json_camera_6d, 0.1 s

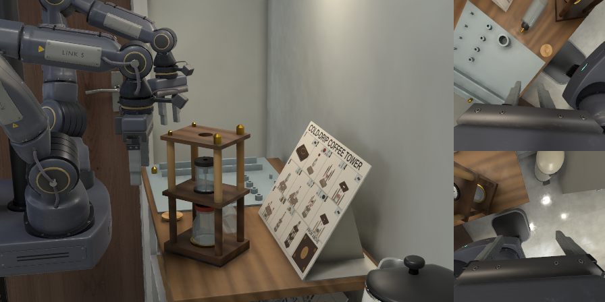R -176 37 1352, 1 96 29, -1 29 -96, 110. L -161 -90 1903, 6 97 24, -72 21 -66, 35. Base. Camera 712, -1 -96 -28
{"right": {"position": [-0.176, 0.037, 1.352], "rotation": [1.000, -0.003, -0.014, -0.012, 0.287, -0.958], "gripper": 0.110}, "left": {"position": [-0.161, -0.090, 1.903], "rotation": [0.687, 0.129, -0.715, -0.724, 0.206, -0.659], "gripper": 0.035}, "base": [0.000, 0.000, 0.000]}

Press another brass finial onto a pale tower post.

{"right": {"position": [-0.175, 0.038, 1.352], "rotation": [1.000, -0.003, -0.013, -0.012, 0.286, -0.958], "gripper": 0.110}, "left": {"position": [-0.176, -0.081, 1.957], "rotation": [0.669, 0.147, -0.729, -0.742, 0.200, -0.640], "gripper": 0.035}, "base": [0.000, 0.000, 0.000]}
